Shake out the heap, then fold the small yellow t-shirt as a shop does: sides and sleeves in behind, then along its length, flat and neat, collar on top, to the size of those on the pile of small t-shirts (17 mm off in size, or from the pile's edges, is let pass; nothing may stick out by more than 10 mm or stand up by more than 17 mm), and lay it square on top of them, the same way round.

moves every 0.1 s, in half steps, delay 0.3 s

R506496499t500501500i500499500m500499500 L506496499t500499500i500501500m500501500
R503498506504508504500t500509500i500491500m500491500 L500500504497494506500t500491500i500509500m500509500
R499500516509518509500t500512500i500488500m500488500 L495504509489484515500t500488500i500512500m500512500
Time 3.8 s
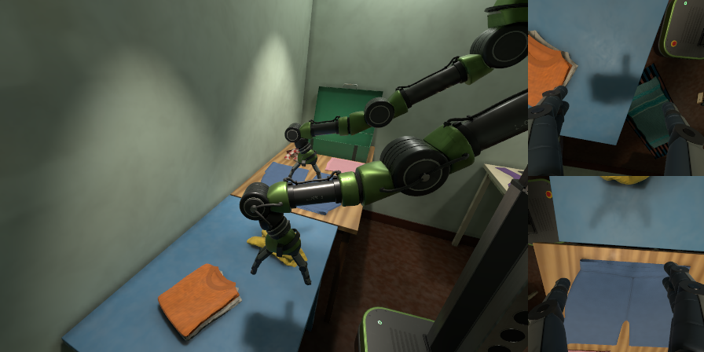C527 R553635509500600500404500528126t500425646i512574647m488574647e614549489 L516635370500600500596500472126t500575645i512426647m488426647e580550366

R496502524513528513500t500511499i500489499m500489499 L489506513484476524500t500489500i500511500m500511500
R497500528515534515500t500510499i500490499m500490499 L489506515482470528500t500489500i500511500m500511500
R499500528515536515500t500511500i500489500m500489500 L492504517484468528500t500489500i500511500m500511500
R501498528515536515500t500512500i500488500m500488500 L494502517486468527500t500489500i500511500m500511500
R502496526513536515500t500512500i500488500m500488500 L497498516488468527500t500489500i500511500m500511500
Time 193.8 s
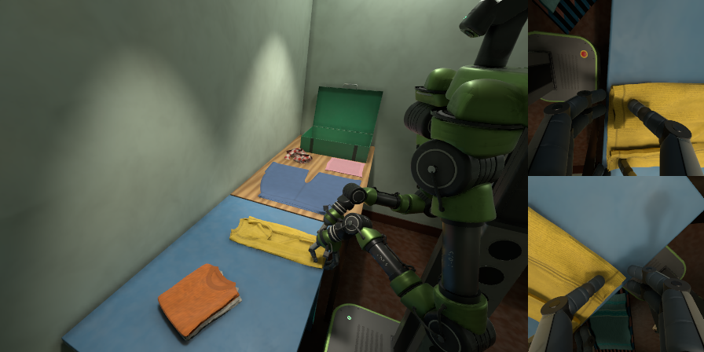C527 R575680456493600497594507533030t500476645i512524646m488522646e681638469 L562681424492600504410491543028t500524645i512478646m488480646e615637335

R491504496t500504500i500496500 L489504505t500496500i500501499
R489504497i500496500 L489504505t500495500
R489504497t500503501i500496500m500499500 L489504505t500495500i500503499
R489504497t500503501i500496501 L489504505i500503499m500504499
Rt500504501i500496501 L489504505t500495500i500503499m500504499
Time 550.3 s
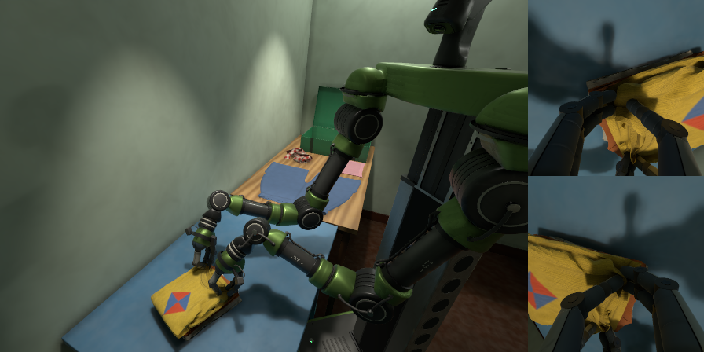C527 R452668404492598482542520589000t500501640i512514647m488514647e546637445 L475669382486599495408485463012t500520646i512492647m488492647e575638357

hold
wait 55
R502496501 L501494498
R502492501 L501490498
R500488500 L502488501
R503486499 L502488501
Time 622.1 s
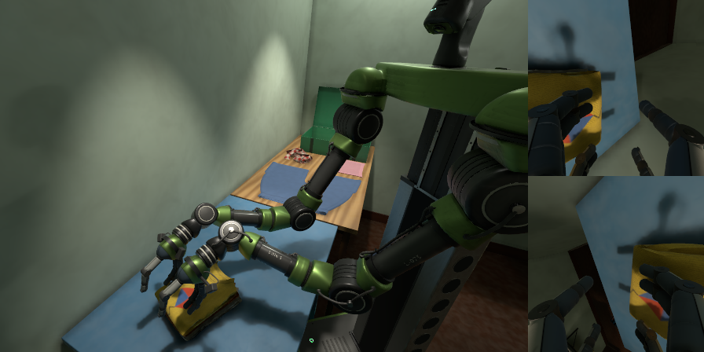C527 R426653374465583457552556564064t500459646i512540647m488540647e537632436 L446653355459583462440444443065t500541645i512460647m488460647e561632358

R519480541516504488500 L541480522515496487500
R522482549516504488500 L548482525515496485500
R523484556515504487500 L553484528515496485500
R527486562515504487500 L559486530513496486500
R529488569515504487500 L564488533513496486500
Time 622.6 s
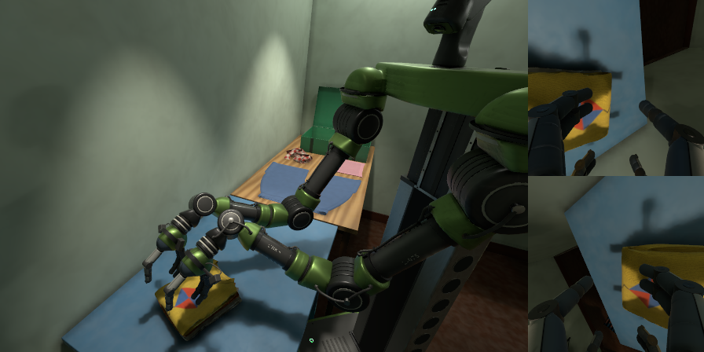C527 R429649380472590467559543568064t500459646i512540647m488540647e534631436 L452649359469590470436456436065t500541645i512460647m488460647e559631359

R531490573515504487500 L571490538513496486500
R529494567514502489500 L566494533513498486500
R520496544 L543496521
hold
hold
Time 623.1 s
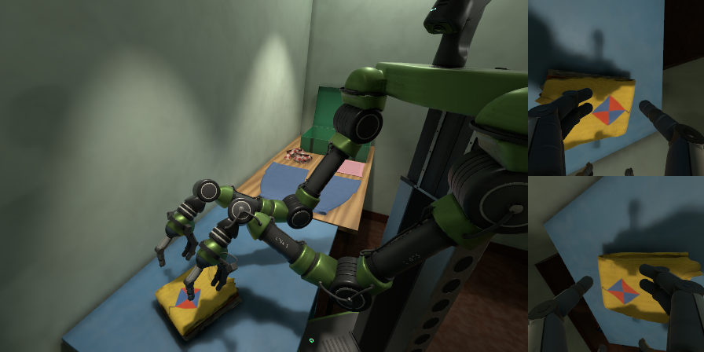C527 R435646394480596478565530570064t500459646i512540647m488540647e535631439 L465646366480596479434470431065t500541645i512460647m488460647e562632360

hold
hold
hold
R493504495496502500500 L488504508499506502500t500497500i500503500m500502500
R482510492489502500500 L471510516498512504500t500489500i500511500m500511500
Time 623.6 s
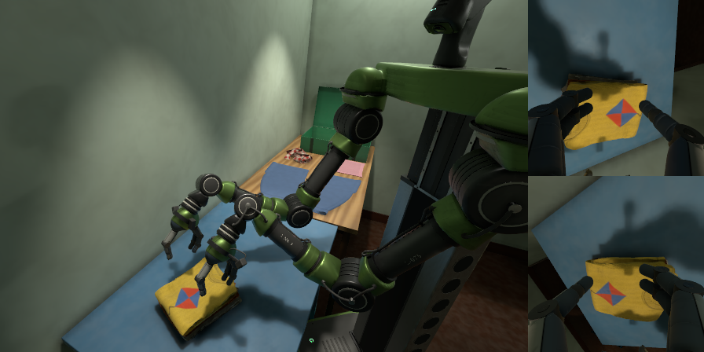C527 R437646400483597482566525571064t500459646i512540647m488540647e535632440 L470646369484597482433475429065t500541645i512460647m488460647e564633360

R474514491485502500500 L457514523498518505500t500488500i500512500m500512500
R472516490482502501500 L453514523497520507500t500488500i500512500m500512500
R474514491481502503500 L455514524497520507500t500497499i500503499m500503499
R474514491483502504500 L457514523497520507500t500488497i500510498m500510498
R474514491484502502500 L457514523497520507500t500499500i500502500m500502500
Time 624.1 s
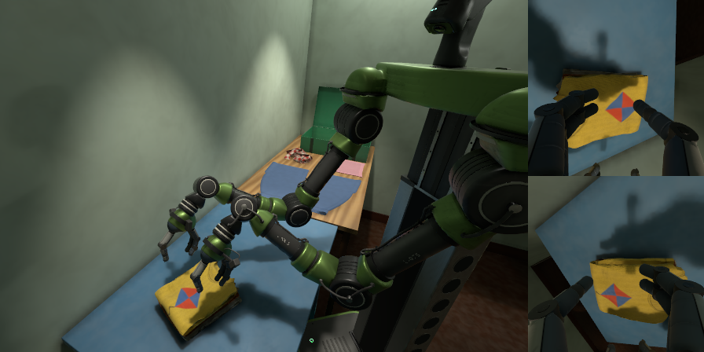C527 R434648399483596476567529569064t500459646i512540647m488540647e534631441 L465648371480596482429473435045t500531645i512469647m488469647e562632361

R474516489484502502500 L455514522497520507500t500490498i500509498m500509498
R474516489482502501500 L455514522497520507500t500502502i500500501m500500501
R474516491484502502500 L456514520497520507500t500494499i500505499m500506499
R474514491484502502500 L456514520497520507500t500504502i500497501m500497501
R474514491484502502500 L455514522497520507500
